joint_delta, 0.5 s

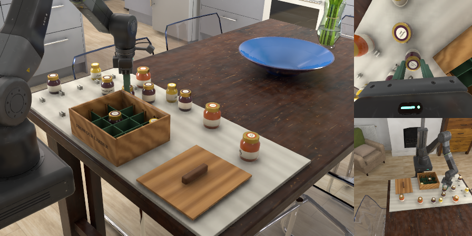R joints -27 49 83 0 47 65, 560 179 83, 0 0 -100, -62 -78 0, 39. Torso joints 447. Base. Camera -188 -888 697, 59 63 -50, 74 -67 2

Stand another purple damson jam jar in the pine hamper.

R500480498499521501461 B500500500
